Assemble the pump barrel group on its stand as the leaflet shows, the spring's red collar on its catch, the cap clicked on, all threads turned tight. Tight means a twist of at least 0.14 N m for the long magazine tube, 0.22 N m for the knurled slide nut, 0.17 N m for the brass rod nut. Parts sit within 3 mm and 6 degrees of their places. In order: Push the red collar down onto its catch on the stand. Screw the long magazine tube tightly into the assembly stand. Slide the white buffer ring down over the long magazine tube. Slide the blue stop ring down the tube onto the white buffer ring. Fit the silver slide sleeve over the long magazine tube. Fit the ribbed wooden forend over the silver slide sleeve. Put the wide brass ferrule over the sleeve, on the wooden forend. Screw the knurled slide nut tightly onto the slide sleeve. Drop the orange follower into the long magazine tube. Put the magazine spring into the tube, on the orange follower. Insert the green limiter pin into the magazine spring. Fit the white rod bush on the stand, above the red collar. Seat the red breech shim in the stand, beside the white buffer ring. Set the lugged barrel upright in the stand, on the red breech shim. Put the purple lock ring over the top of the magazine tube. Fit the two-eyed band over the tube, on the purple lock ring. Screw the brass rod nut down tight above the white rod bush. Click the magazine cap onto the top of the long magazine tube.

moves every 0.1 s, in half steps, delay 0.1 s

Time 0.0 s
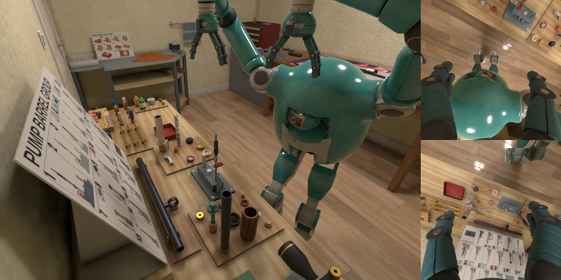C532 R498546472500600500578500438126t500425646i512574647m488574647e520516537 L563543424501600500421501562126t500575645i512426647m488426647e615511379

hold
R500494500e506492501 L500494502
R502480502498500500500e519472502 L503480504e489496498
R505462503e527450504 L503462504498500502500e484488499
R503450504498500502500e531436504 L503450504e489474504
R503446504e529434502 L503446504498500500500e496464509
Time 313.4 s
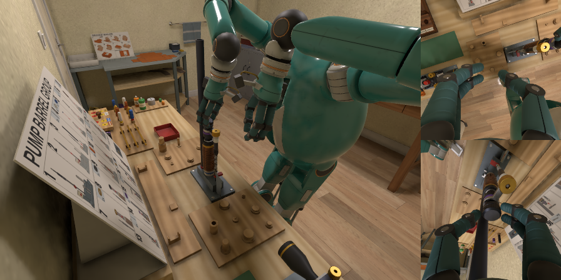C532 R501583418478597513449500414037t500473646i512526647m488527647e510502481 L527568374476597496485501599025t500522645i512480647m488480646e596521326

Rm500499499
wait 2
R502478498500502500500
R501456494500506500500e515478501
R490438482496522499500e519478494
R475432470491542498500
R453442469489556498500
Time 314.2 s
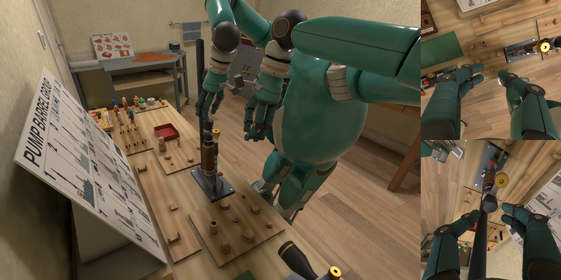C532 R499572415480597513439498421036t500473646i512526647m488526646e513498480 L527568374476597496485501599025t500522645i512480647m488480646e596521326

R434456477487564499500
R421476494486568501500
R413494514484568501500
R416508538482568504500
R424516559482566504500e470492559
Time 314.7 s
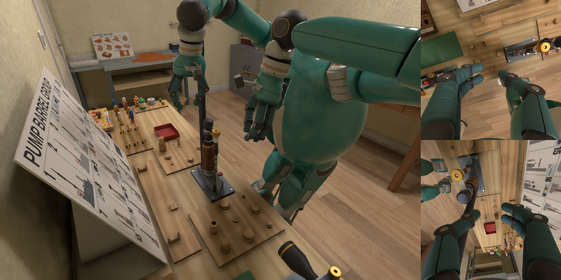C532 R482565412488599511406492465036t500473646i512526647m488526646e511503478 L527568373476597496485501599025t500522645i512480647m488480646e596521326

R440518576480564502500
R455516589478564503500
R471512598476560503500
R482508602476556503500
R491502602474554501500e508468627
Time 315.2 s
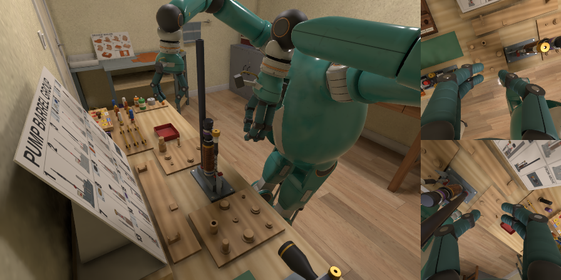C532 R467569436488599496406489532036t500473646i512526647m488526646e503496510 L527568374476597496485501599025t500522645i512480647m488480646e596521326

R496498599474550501500e520472623
R499496582480538500500e523480601
R500498559485526499500e517492570
R500500531491516498500
R498498511
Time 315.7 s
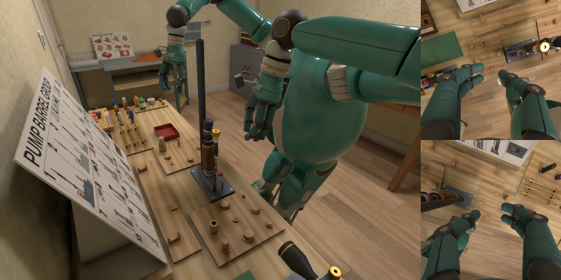C532 R466569457483597483423498564036t500473646i512526647m488526646e508492532 L527568374476597496485501599025t500522645i512480647m488480646e596521326

hold
R500500500500500500500
hold
hold
hold
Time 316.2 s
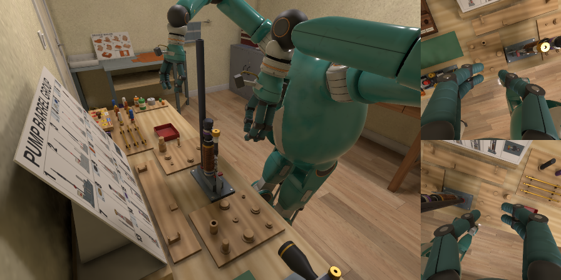C532 R466568458483597481425500566036t500473646i512526647m488526646e508492534 L527568374476597496485501599025t500522645i512480647m488480646e596521326

hold
hold
hold
hold
hold
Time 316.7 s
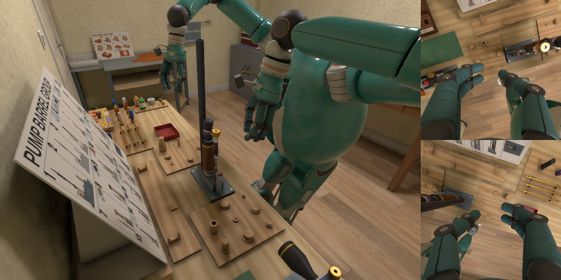C532 R466568458483597481425500566036t500473646i512526647m488526646e508492534 L527568374476597496485501599025t500522645i512480647m488480646e596521326

hold
hold
hold
hold
hold
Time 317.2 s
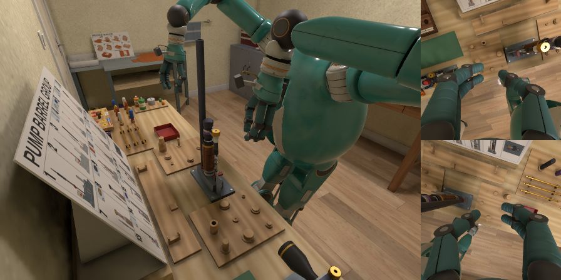C532 R466568458483597481425500566036t500473646i512526647m488526646e508492534 L527568374476597496485501599025t500522645i512480647m488480646e596521326

done
